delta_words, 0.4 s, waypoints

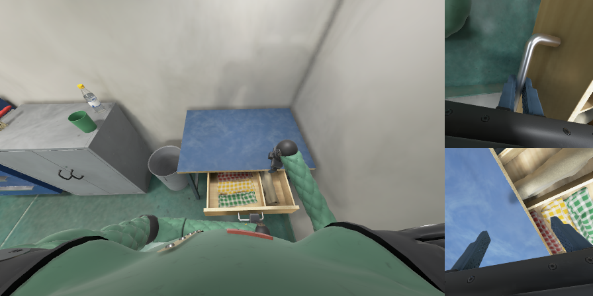R 283 743 432, -1 97 24, -26 23 -94, 100. L 165 950 170, -2 89 46, -2 -46 89, 12. Base. Camera 1655, 0 81 59, 100 0 0

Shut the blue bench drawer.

R right 0 L left 3 away 159 tipaway 14 tipleft 1 close 3 B500500500
